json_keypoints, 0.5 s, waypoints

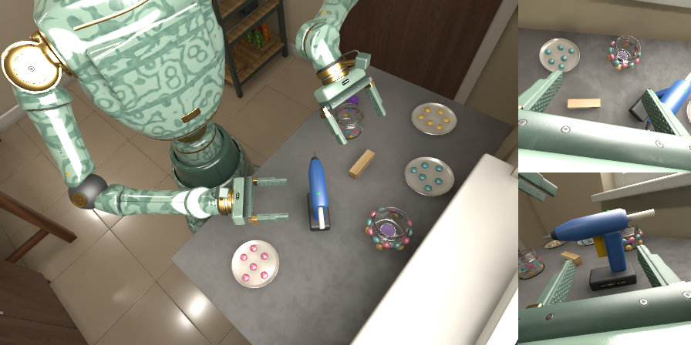R 517 47 907, 59 81 -3, 81 -59 1, 85. L 532 274 1011, 71 1 -71, 1 -100 0, 110. Base. Camera 845 -118 1625, -50 19 -84, 57 80 -16
{"right": {"points": [446.8, -50.5, 911.5, 474.8, 77.4, 907.0, 559.8, 15.7, 907.7]}, "left": {"points": [447.2, 273.8, 1095.9, 532.4, 209.4, 1010.9, 531.5, 339.4, 1011.0]}, "base": [0.0, 0.0, 0.000]}

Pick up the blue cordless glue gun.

{"right": {"points": [510.7, 28.8, 905.4, 538.7, 156.7, 900.9, 623.6, 95.0, 901.6]}, "base": [0.1, -0.1, 0.000]}
